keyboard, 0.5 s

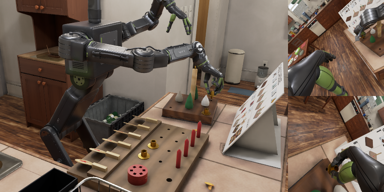R 344 477 1278, -2 97 -23, 100 1 -4, 11, tips 14 31 124, 23 56 125, 7 60 125, -10 43 56, -22 42 51. L 195 243 1586, 0 100 0, -91 0 41, 96, tips 15 12 123, 21 -106 124, 4 -106 125, -13 -107 122, -28 -104 102. Base. Camera 563, 1 37 93, 100 -3 0

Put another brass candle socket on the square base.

R> d2 f1 i9 e17 x11 thumb 1 0 0
